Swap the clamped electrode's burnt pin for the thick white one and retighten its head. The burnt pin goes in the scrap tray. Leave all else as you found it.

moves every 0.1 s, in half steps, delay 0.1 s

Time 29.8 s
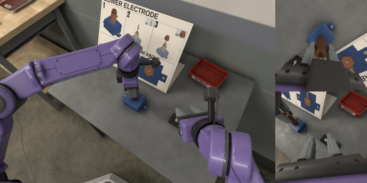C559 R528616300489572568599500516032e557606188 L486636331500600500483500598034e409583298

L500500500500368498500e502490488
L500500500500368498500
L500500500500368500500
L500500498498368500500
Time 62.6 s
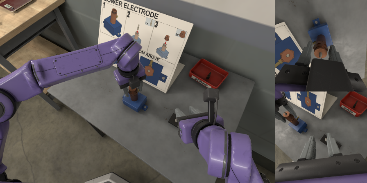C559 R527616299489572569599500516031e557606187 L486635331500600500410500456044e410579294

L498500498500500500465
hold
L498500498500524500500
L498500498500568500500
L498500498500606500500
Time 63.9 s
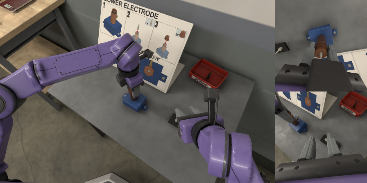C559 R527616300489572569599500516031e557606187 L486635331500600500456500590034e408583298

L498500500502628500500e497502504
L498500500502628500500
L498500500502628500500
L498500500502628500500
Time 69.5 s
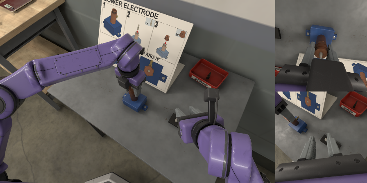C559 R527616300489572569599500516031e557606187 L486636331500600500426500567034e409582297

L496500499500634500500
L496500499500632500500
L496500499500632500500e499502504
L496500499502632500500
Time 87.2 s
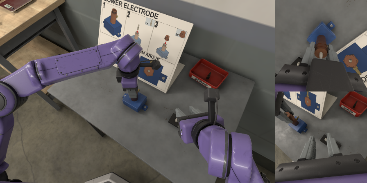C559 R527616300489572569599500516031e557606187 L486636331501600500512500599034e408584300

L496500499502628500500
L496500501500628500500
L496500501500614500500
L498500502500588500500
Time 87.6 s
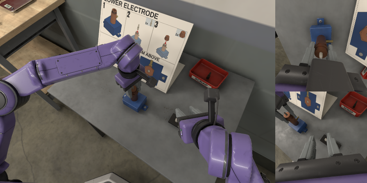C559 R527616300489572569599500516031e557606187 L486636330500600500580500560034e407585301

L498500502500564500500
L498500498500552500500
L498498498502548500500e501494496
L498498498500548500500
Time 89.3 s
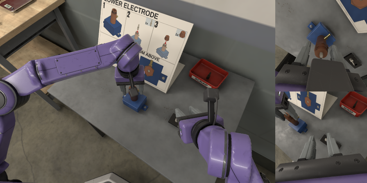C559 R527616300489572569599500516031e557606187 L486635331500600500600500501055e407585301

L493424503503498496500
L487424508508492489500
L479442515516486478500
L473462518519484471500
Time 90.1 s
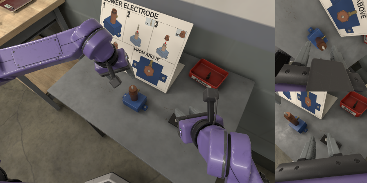C559 R527616300489572569599500516031e557606187 L479618335523595519596474513055e389577301

L468474521522480467500
L468474521522480467500
L468474519519482469500e424500492
L473476516516486474500
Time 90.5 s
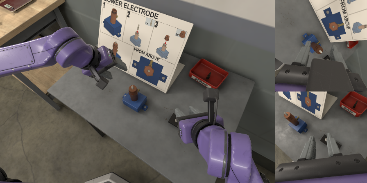C559 R527616300489572569599500516031e557606187 L474613339539585535586453519055e373577302

L480482513513490480500
L489490508508492487500
hold
hold
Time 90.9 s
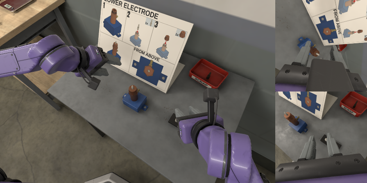C559 R527616300489572569599500516031e557606187 L470610341546577544578441521055e363577300

hold
hold
hold
hold
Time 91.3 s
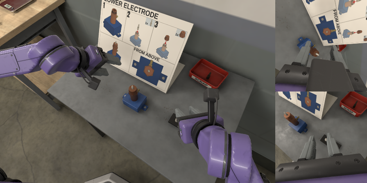C559 R527616300489572569599500516031e557606187 L470610341546577544578441521055e363577300

hold
hold
hold
hold
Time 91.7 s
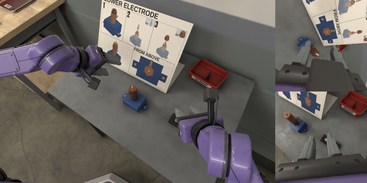C559 R527616300489572569599500516031e557606187 L470610341546577544578441521055e363577300

done
